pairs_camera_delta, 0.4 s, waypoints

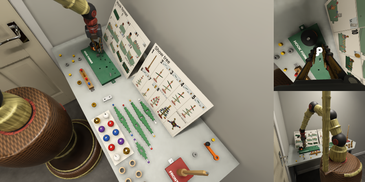R -258 -288 1062, -2 47 88, 98 -15 9, 21. Base. Camera 877, 1 -46 -89

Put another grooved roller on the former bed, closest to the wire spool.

position x=+0 y=+4 z=+7 rotation rx=+0.5 ry=+0.3 rz=-0.2 grip=-21
